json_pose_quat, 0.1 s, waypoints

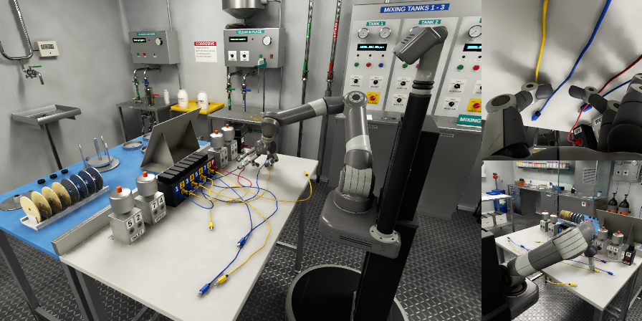R 545 -181 14, 22 -15 -97, 83 55 10, 27, tips 0 -28 158, 30 124 157, 0 22 160, -30 124 157. Base. Camera 48 1048 668, 41 -81 -42, -90 -45 -2
{"arm": {"position": [0.545, -0.181, 0.014], "rotation": [0.131, 0.475, 0.870, -0.013], "gripper": 0.027, "thumb": [0.000, -0.028, 0.158], "index": [0.030, 0.124, 0.157], "middle": [0.000, 0.022, 0.160], "ring": [-0.030, 0.124, 0.157]}, "base": [0.000, 0.000, 0.000]}

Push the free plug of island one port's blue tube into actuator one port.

{"arm": {"position": [0.555, -0.179, 0.032], "rotation": [0.130, 0.472, 0.872, -0.014], "gripper": 0.024, "thumb": [0.000, -0.027, 0.158], "index": [0.030, 0.125, 0.157]}}
